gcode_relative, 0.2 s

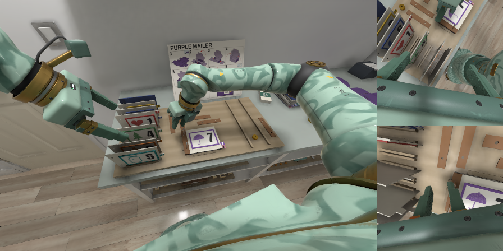R 470 -104 108, 14 27 -95, 22 -95 -24, 29. L 416 68 266, 8 -46 -88, -99 -17 0, 110. Base. Head -21 51. Camera 154 -27 504, 58 -22 -78, -36 -93 0

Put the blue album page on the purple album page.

T1 G91 G1 X21.3 Y6.2 Z2.4 A7.2 B-8.3 C10.9 S29.0
